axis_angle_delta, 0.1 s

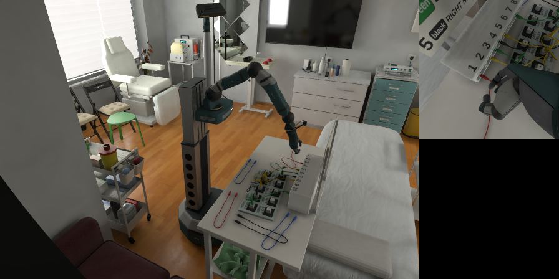R 673 -23 988, 41 56 -72, -2 -79 -62, 8, tips 17 30 106, 18 64 108, 6 43 72. Base. Camera 769 -1611 1915, -37 79 -49, 91 41 -3

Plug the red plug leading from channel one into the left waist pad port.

position: -0.8 5.0 0.0; rotation: -0.28 -0.21 0.94 18.7; gripper: 0.8; thumb: 0.0 0.0 0.0; index: 0.0 0.0 0.0; middle: 0.0 0.0 0.1
base: 0.0 0.0 0.0
